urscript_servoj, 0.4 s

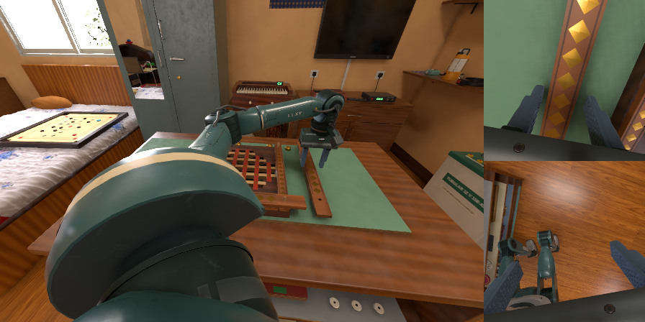R joints -7 131 35 98 -45 104 -151, 350 -329 1142, 0 0 -100, 0 -100 0, 110. L joints 75 64 -66 80 -99 99 -107, 495 449 862, 0 1 -100, -86 51 0, 51. Torso joints 282. Base. Head 66 35. Camera 65 81 1227, 34 75 -57, 91 -41 0
servoj([-0.1204, 2.2808, 0.6074, 1.7083, -0.7860, 1.8118, -2.6332]) # right
rq_move(0) # right
servoj([1.3118, 1.1098, -1.1511, 1.3877, -1.7286, 1.7311, -1.8681]) # left
rq_move(137) # left
set_torso([0.282])
set_base([0.000, 0.000, 0.0000])
set_head([1.1489, 0.6074])

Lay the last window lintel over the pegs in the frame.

servoj([1.2848, 1.1133, -1.1574, 1.3889, -1.7347, 1.6958, -1.8685]) # left
set_base([0.000, 0.000, -0.0001])
